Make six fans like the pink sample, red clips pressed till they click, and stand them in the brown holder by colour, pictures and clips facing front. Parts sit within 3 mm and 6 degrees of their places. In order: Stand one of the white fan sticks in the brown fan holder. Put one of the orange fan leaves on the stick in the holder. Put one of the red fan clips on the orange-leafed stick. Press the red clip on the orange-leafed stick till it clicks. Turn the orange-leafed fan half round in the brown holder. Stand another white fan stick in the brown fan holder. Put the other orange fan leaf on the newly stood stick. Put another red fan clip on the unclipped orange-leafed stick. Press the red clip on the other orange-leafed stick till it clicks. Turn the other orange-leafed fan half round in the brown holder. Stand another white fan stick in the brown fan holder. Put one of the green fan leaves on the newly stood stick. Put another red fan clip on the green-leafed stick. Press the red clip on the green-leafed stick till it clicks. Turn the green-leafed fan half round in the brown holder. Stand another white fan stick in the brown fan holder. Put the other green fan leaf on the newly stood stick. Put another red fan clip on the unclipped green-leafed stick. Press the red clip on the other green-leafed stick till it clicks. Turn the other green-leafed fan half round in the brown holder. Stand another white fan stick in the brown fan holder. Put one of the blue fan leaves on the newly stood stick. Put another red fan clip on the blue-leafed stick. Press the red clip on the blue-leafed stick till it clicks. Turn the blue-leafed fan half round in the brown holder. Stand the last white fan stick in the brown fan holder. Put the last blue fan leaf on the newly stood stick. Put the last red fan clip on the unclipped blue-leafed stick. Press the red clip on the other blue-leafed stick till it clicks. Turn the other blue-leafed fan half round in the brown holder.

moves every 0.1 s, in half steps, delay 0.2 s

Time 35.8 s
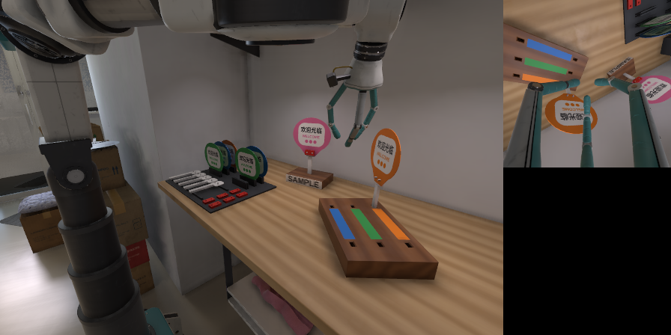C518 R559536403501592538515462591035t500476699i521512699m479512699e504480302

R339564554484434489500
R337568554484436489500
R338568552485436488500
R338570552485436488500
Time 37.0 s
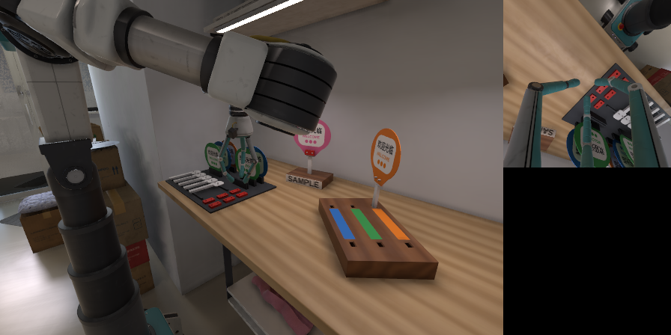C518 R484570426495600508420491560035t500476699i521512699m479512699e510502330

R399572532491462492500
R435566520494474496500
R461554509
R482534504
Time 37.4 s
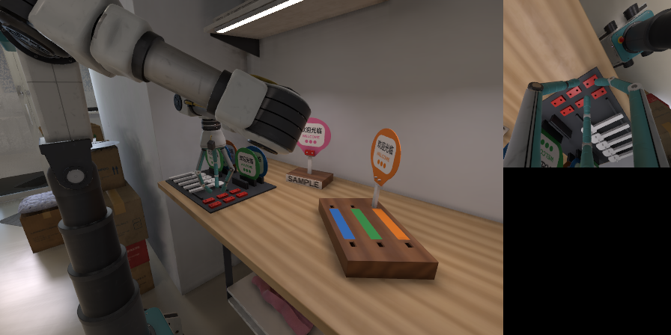C518 R465581432499600501407499537035t500476699i521512699m479512699e508514349

hold
hold
R498500501
hold
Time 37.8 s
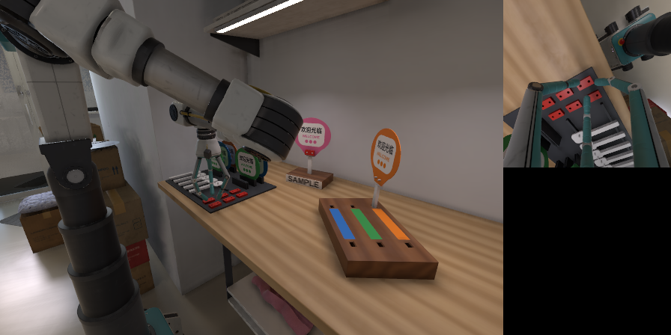C518 R462587432500600500406500533035t500476699i521512699m479512699e505518353

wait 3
R497512499499500498500
R497524497
R497534497
R497532497
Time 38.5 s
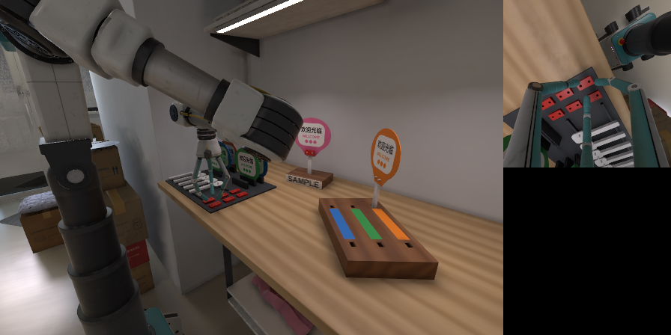C518 R462588432500600500406500533035t500476699i521512699m479512699e505518352

R497528499
R497524499
R496516501
hold
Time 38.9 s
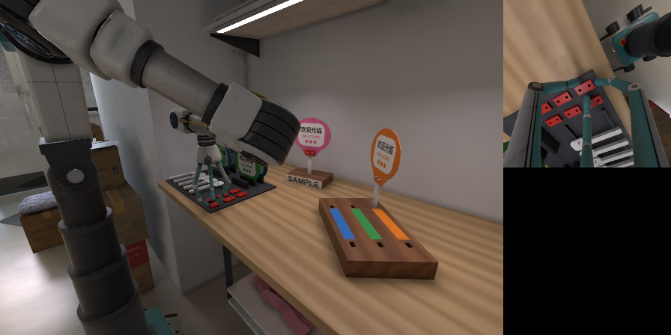C518 R462593432500600500406500533035t500476699i521512699m479512699e504520352

hold
hold
Rt500502500i498499500m502499500
Rt500504500i496498500m504498500
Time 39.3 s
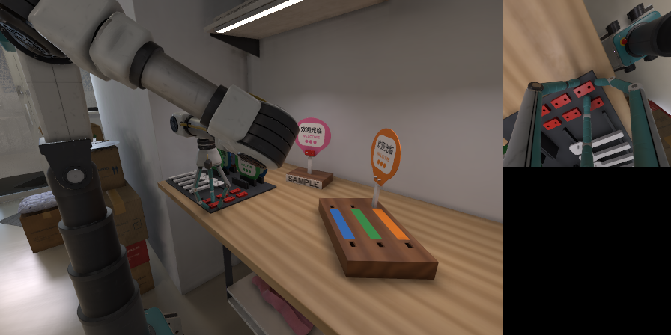C518 R461595432500600500406500533035t500477699i521512699m479512699e504521352

hold
Rt500504500i496498500m504498500
Rt500504500i496498500m504498500
Rt500504500i496498500m504498500
Rt500501500i499499500m501499500
Rt500506498i491495497m509494497
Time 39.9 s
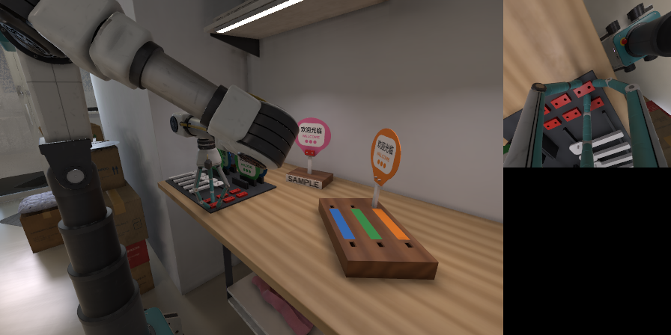C518 R461595432500600500406500533025t500482700i516509700m484510700e504521352

Rt500512495i484490493m517490493
Rt500516494i479488491m521487491
R497496499i481489492
R497482499t500509498i488493496m513491495
R498466501
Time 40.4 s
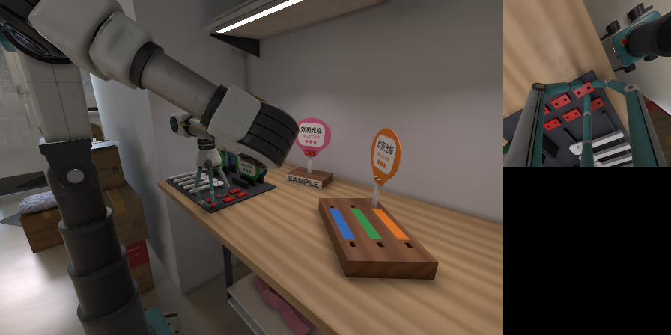C518 R462595432500600500406500533021t500484698i514508698m485509699e504521351

R498458501
R498458501t500510497i488494496
hold
R498482501
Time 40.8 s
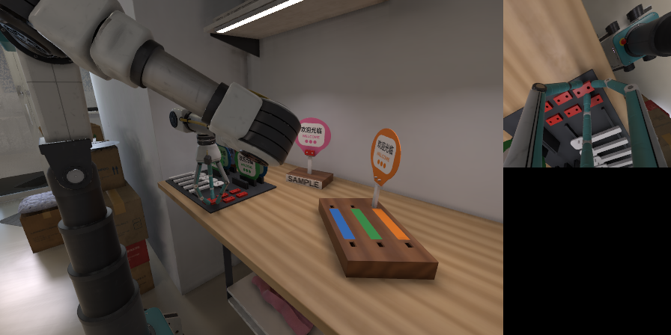C518 R462591432500600500406500533021t500483699i514508699m485509699e504520352

hold
R496496501
hold
hold
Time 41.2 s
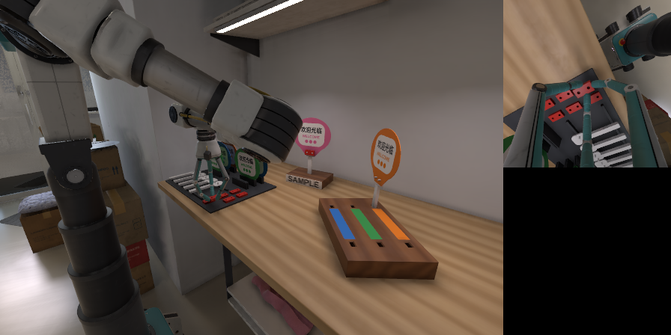C518 R462588432500600500406500533021t500483699i514508699m485509699e505519352

hold
hold
R498500501
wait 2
R500480500
R506464498499498496500
R527450493494494487500
R553450487488490477500i489493496m513490495
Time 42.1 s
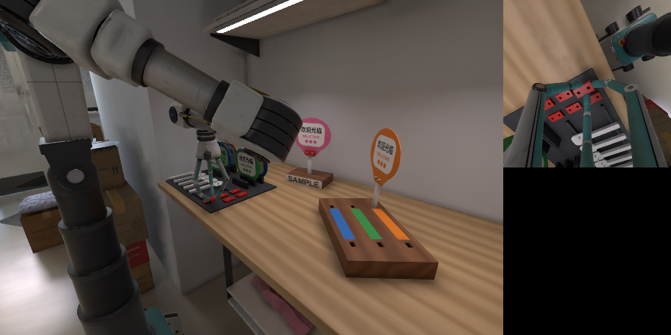C518 R462588432500600500406500533021t500483699i514508699m485509699e505519352

R586458480482484464500e530442520
R611468474477478455500e541408528
R633474468474474447500e546386531
R643478467473472444500t500511496i488493496m514490494e546368535
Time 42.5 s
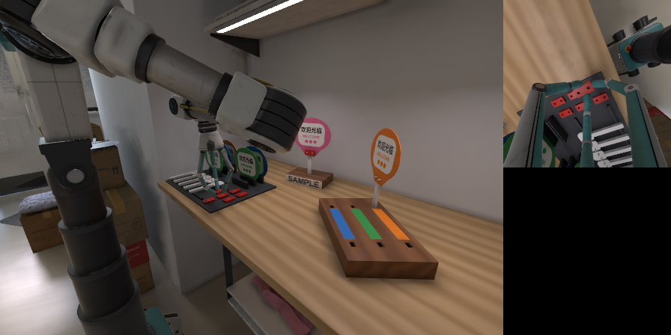C518 R469581430510599496405511529021t500483699i514508699m485509699e508514355

R648478463472472440500e534384531
R648478463472472440500e521412520
R647480462472472440500e511448507
R647482462472472440500e508466497
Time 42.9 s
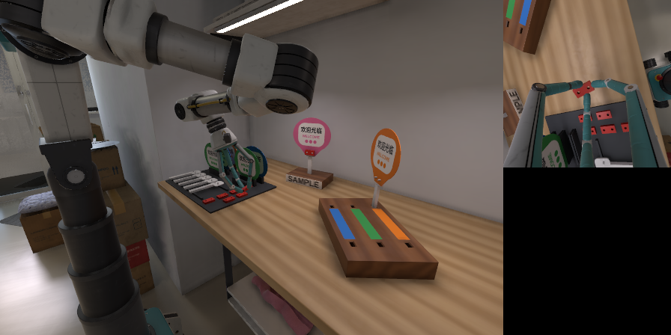C518 R493577424539591486409541511021t500483698i514508699m485509699e515496360

R649484461472472440500t500512496i486492494m516488493e506478487
R649484461472472440500t500514496i484490494m518487492e504492480
R649486461472472442500t500515495i483490493m519486491
R651488458472472442500e502506461
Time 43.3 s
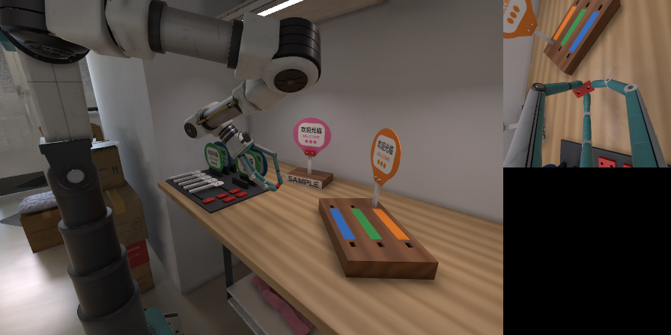C518 R519573418568571482427568490021t500483698i514508699m485509699e516488361

R651488458474472441500e496530444
R651488458474472441500e490552425
R646488458475472443500e486558414
R639490460477474449500e482556415
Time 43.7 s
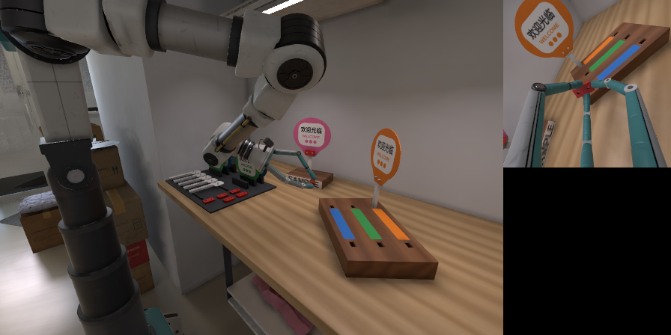C518 R544570412589544485454583470020t500483698i513508698m485508699e517489356

R622492468480478460500e482548426
R604494476486484471500e482542441
R579496484492490482500e485530456
R558496489e490520470
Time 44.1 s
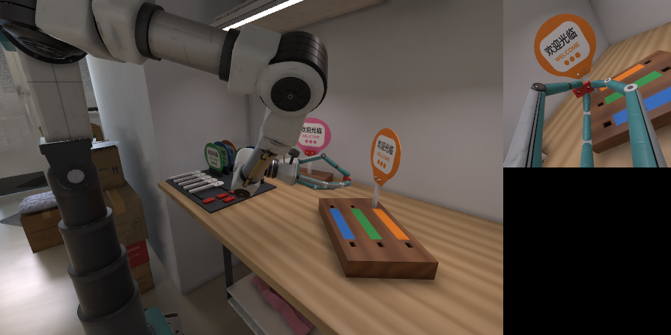C518 R568567407598516493483587454020t500483698i513508698m485508699e514497344

R532498496
R514498497499498498500
R504496499
hold
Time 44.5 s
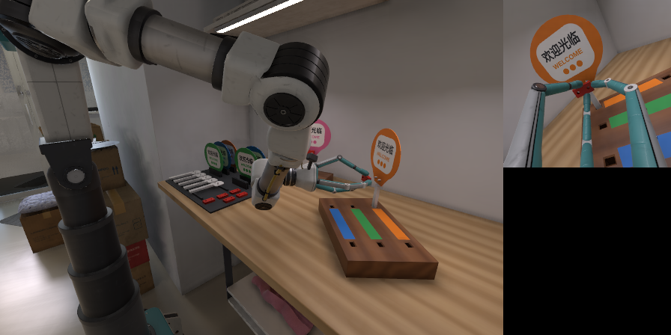C518 R579566405600508497491587451020t500483698i513508698m485508699e512501339

hold
hold
hold
hold
hold
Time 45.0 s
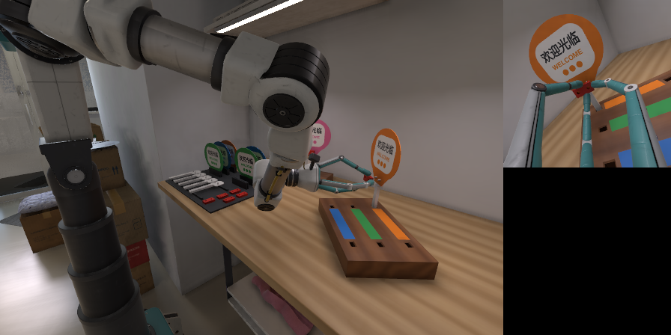C518 R580566405600508497492586450020t500483698i513508698m485508699e512501338

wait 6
R509496503
R520496504499500498500
R527496504
R524496503
R520496502
R515496501
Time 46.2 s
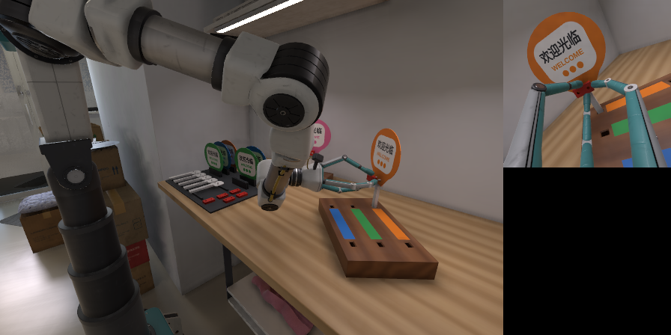C518 R583566405600507497493586450020t500483698i513508698m485508699e513501339

R510496499t499515495i484490494m519485491
hold
hold
hold
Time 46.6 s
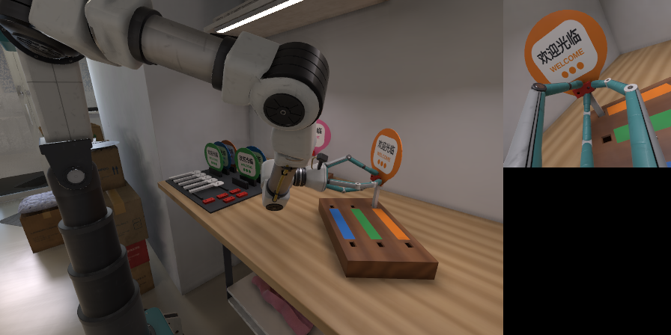C518 R586566405600507497493586450020t500483698i514508698m485508699e513501339

R500496500
hold
hold
Rt500507498i492495497m510493496
Rt500499500i499500500m500500501
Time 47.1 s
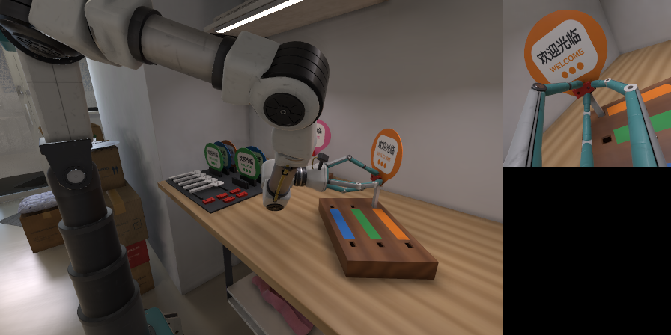C518 R586566405600507497493586450020t500484698i514508698m485508699e513501339

Ri501500500m499500500
Rt500498500i502501500m499500500
Rt500498500i502501500m499500499
Rt500497500i502501500m499501499
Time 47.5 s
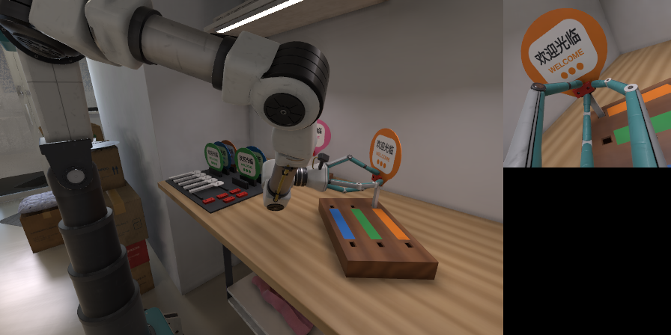C518 R586566405600507497493586450023t500482698i514508699m483510700e513501339

Rt500498500i503501500m498501500
Ri502501500m498501500
Rm498501500
hold
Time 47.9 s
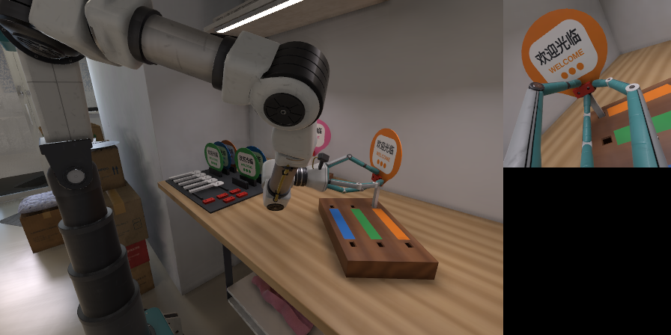C518 R586566405600507497493586450028t500479698i517510699m482511699e513501339

hold
hold
R475496502
R454494503503502501500t500497500i504502500m498501500
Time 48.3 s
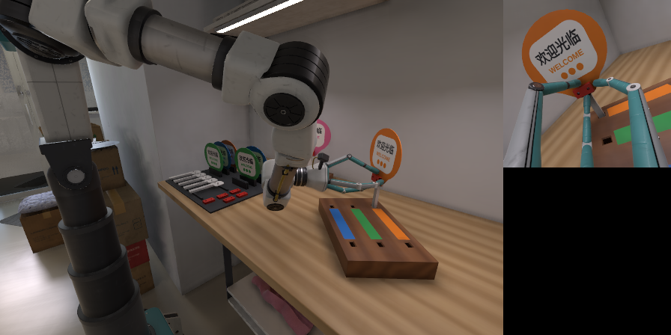C518 R586566405600507497493586450030t500479698i518510699m480511698e513501339

R434492499506504506500t500494501i506503501m496502501
R431486489515508514500t500494501i506503501m496502501
R448482475528516528500t500496501m497502501
R473478463543522541500i501501500
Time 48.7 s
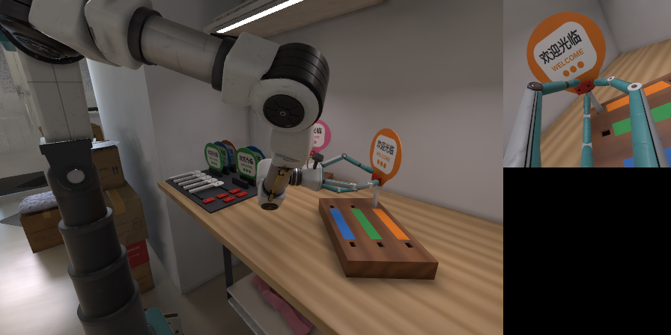C518 R581566405600508497491587451036t500476699i521512699m478512699e512502339

R499476452552528550500t500499500
R513476445556530555500
R519474443559530556500
R518474441559530558500
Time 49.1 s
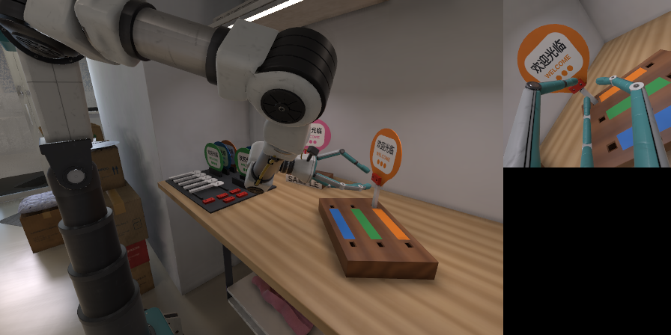C518 R575565400596528490471591470043t500472699i524514700m476514700e512498330

R518474441561530558500
R518474439559530558500
R520474439559530558500
R520476439560530560500
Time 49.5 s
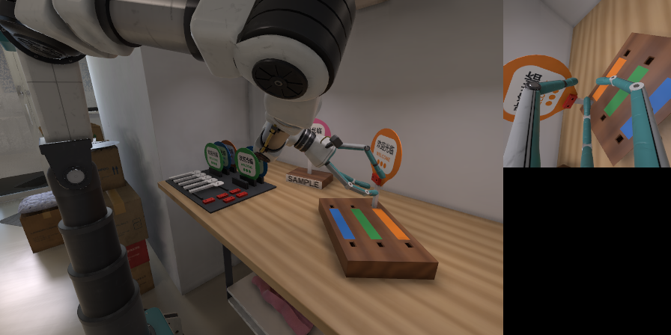C518 R578564390580559489441581505043t500472699i524514700m476514700e509488314

R523476437562530559500
R525478437562532559500
R530480439561532558500
R534484442559530558500
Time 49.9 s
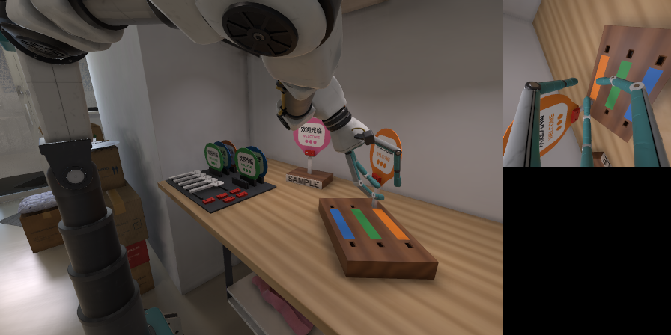C518 R580563381556583501424552539043t500472699i524514700m476514700e503479299

R537484452561530558500
R537482465562530559500
R535480486562532559500
R533478510561530558500
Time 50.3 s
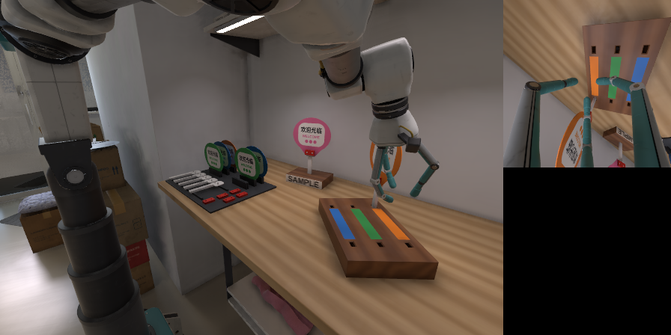C518 R584561373530593523423510562043t500472699i524514700m476514700e498475292

R528480539556528553500e545512567
R521486565549524547500
R513500589534516533500
R504514602
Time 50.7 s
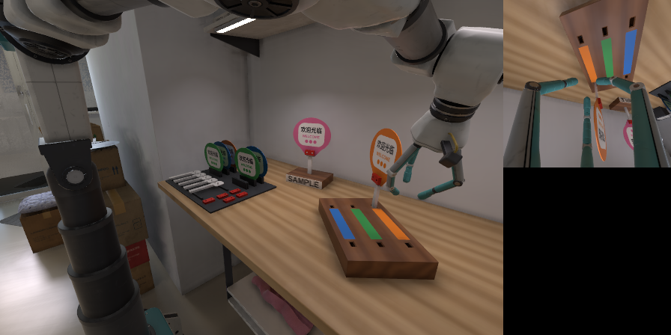C518 R588559374508587549438466570043t500472699i524514700m476514700e502475297

R497526611509504508500
R494530609
R495526599
R496522582
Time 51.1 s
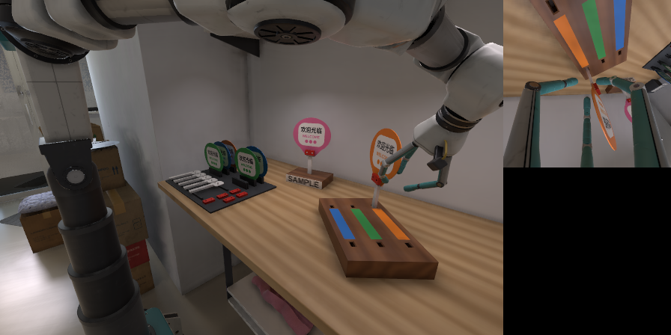C518 R590560389499579561449447568043t500472699i524514700m476514700e508478308

R497516562e518510549
R496512546
hold
R494500515
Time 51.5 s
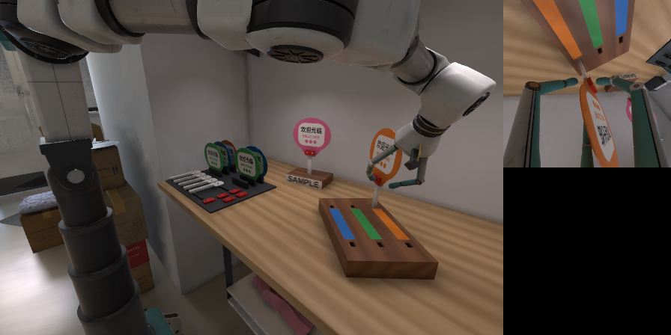C518 R590564403499578562450446568043t500472699i524514700m476514700e511481316

R495498504
hold
hold
Rt500502500i497499500m503499500
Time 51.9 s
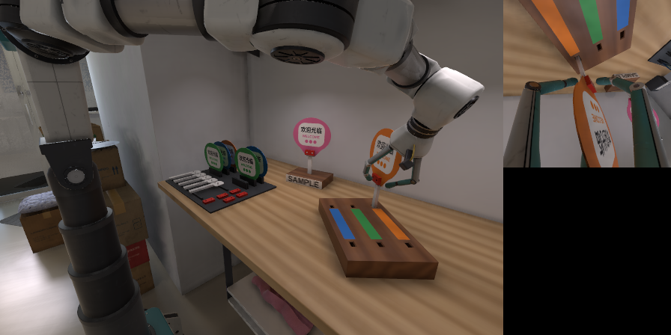C518 R590565407500578562450446568043t500472699i524514700m476514700e512481318

Rt500505500i496498500m504497500
Ri496497500m504497500
Rt500505500i496497500m504497500
Rt500505500i496497500m505498500
Ri496498500m505498500
